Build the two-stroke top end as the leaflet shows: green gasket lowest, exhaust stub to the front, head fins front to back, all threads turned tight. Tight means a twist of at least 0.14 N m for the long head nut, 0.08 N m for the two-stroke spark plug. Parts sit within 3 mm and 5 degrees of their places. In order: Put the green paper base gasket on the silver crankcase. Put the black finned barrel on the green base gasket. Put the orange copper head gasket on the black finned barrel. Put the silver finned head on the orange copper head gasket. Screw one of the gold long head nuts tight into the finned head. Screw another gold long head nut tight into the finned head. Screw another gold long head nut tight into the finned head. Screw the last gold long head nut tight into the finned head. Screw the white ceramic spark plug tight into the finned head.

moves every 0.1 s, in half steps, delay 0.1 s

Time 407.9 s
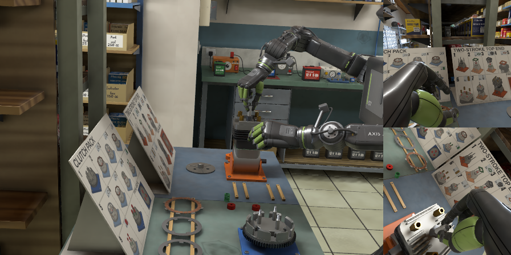C516 R559591648501600501410501457000t515536624i517557625m506544565r491541558l479541552e612534728 L554598570454562563586549515015t515474624i515432625m506457574r490460566l479461560e666570513

R502496502498578500500t501507498i500493498m500500499e494472434
R502496504498546500500t500501500i500499500m500500501r501500501l500499501
R502496504500520500500t501498500i501502500l500499501
R502496504500510500500t501497500i501504500
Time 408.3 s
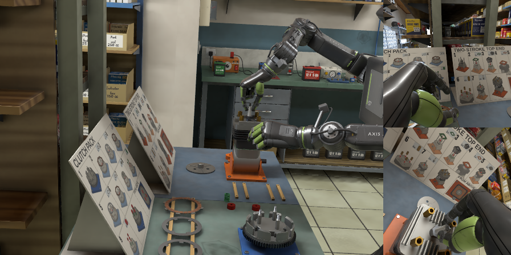C516 R558591648501600500400501507001t515535624i516558626m507545563r490542556l478542551e611527717 L554598570454562563586549515015t515474624i515432625m506457574r490460566l479461560e666569513

R504498502500490500500t501496500i500505500m500500502r500499502l501500501
R504498500500452500500t500496500i499505500m500499505l501499504
R502500502502424500500t500498500m500500504r499499506l500499503
R502498504500412500500i499501500m500501504e504534562
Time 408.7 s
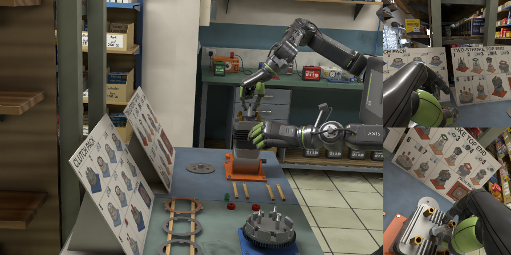C516 R558591648501600501400501498008t515530625i516563626m507544567r491541559l479540554e612529720 L554598570454562563586549515015t515474624i515432625m506457574r490460566l479461560e666569513

R502498504500410500500m500501503l500500502
R502498502500412500500r500500502
R504500500500414500500m500500502r500500502
R502498500498416500500l500500502e482572510
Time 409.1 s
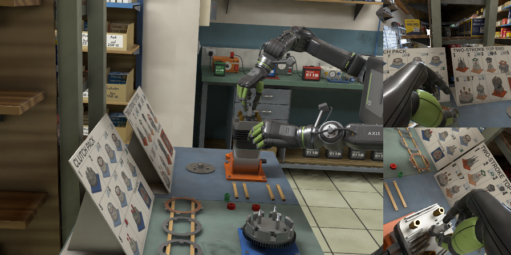C516 R558591648500600502421502438010t515529625i516564626m507545571r490540564l478540557e612537731 L554597571454563563586549515015t515474624i515432625m506457574r490460566l479461560e666569513

R502498502498414500500m500500502
R504500504500412500500
R504500502500422500500m500499501l501500501
R504500502498454500500
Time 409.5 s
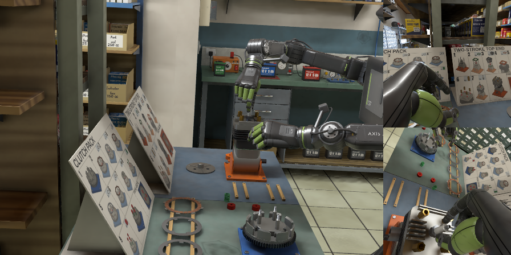C516 R559591648500600501473501404010t515529625i516564626m507545573r490540566l478540558e608551731 L554598570454563563586549515015t515474624i515432625m506457574r490460566l479461560e666569513

R504498502m500499501
R504496504500498502500
R502496504
hold
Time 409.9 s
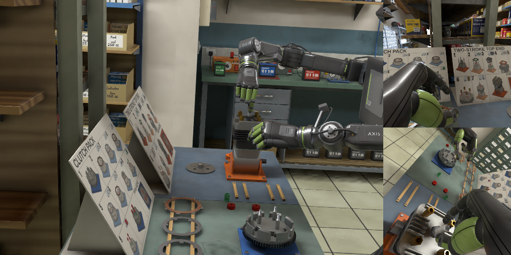C516 R559591648500600500494500400009t515529625i516564626m507543574r490540566l479540559e607554728 L554598570454562563586549515015t515474624i515432625m506457574r490460566l479461560e666569513

R502500500500494500500
R502500500502472500500
R504498502502452500500t499506500i500494500
R504498502500446500500
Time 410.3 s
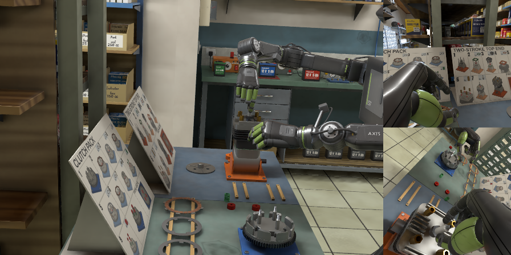C516 R559591648499600500498500400009t515529625i516564626m507543574r490540566l479540559e606554726 L554598570454563563586549515015t515474624i515432625m506457574r490460566l479461560e666569513

R504498502500450498500t500506500i501494500
R504498502500466500500t500501500i501494500e492496460
R502498502500482500500t500503499i500497499
R502498504500490500500t500509497i501493497m500500499r500500499
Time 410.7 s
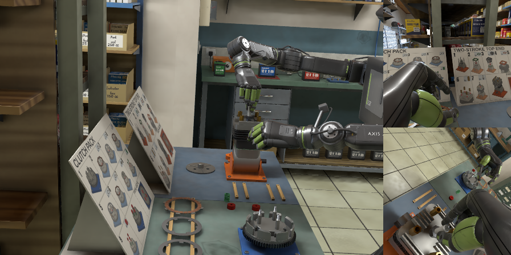C516 R559591648499600500536500407002t515533625i516558626m507543574r490540566l479540559e603556717 L554598570454563563586549515015t515474624i515432625m506457574r490460566l479461560e666569513

R502500502500504500500t501515495i502487495m500500497r500500497l500500497
R502498502500542500500t501517494i503484494
R502498504500578500500m500500497r500500497
R502496504500592502500m500500497r500500497l501501498e524474574
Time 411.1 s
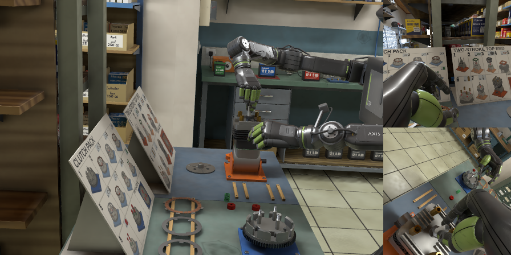C516 R559591648500600501534501406000t515535624i516557625m507544572r490540564l479540557e604556719 L554598570454563563586549515015t515474624i515432625m506457574r490460566l479461560e666569513

R500496502500592502500m500500497l501501498
R500496502498590502500t504516495m500500497r500500497l500501498
R500496504498588502500
R500496504498586500500m500500497r500501497l500500498e518442508
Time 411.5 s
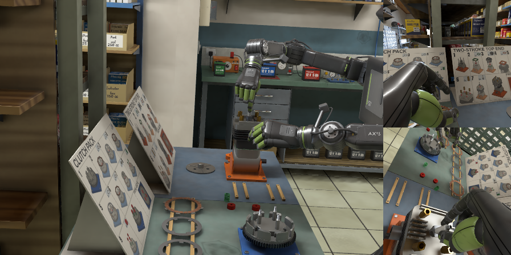C516 R559591648500600502462501408000t513535624i517557626m507544568r490540560l479541554e609549732 L555597570454562563586549515015t515474624i515432625m506457574r490460566l479461560e666569513

R500496502498584500500
R502496502498588500500t505516495m500500497l500501498
R502496504498592500500
R502496504500594500500m500501498r500501499e496456438
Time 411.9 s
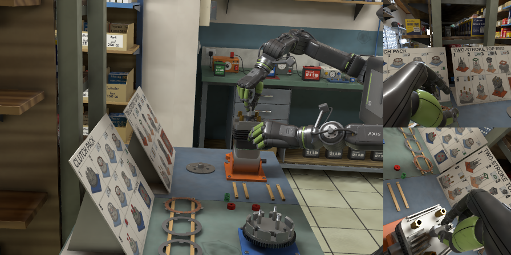C516 R559591648500600501419501441000t514535624i517557626m507544565r490541558l479541552e612537731 L554598570454562563586549515015t515474624i515432625m506457574r490460566l479461560e666569513

R502496502500592500500t503513495i501487495
R502496502500566502500t501506498i500494498m499500500
R504496502500532500500t499500500i500501500m500499501r500499501
R504496504500514500500t501498500i501503500
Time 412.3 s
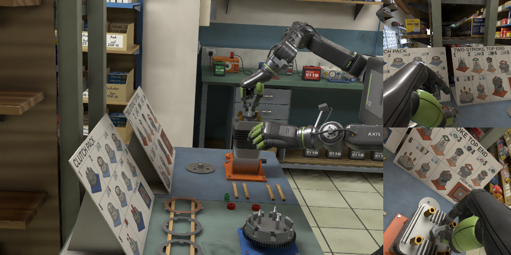C516 R558591648500600501400500507001t514535624i516557626m507544563r490542557l478542551e610531719 L554598570454562563586549515015t515474624i515432625m506457574r490460566l479461560e666570513

R502496504500508500500t500496500i500504500
R502498502500476500500t501494500i499506500m500499503r500500503l501498502e502502516
R502498500500438500500t501497500i499504500m500500507r500500504l500499503
R502500504500416500500r500499504l500498506
